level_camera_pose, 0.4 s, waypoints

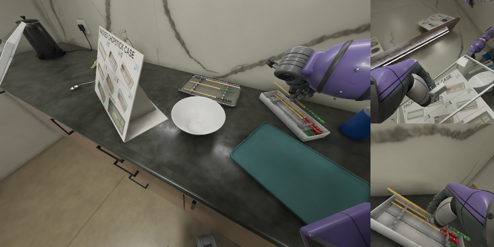R 440 304 404, 26 96 12, 93 -28 22, 1, tips 15 39 124, 24 55 126, 6 55 125, -10 42 56. L -379 74 273, 53 76 38, -62 65 -44, 7, tips 15 -33 124, 20 -55 125, 4 -55 125, -13 -53 121. Base. Head -14 49. Camera 556, 0 75 66, 100 0 0
R610576351526596512593472522001t500500500i500500500m500500500r500500500 L405519318553576538438565456007t500500500i500500500m500500500r500500500 B500500500 E500500

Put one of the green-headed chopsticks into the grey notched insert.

R613581349527596511594471519000t500511497i499495498m500495498r500501500 L405518318553576538438565456000t499484494i500510496m499503499r500501500
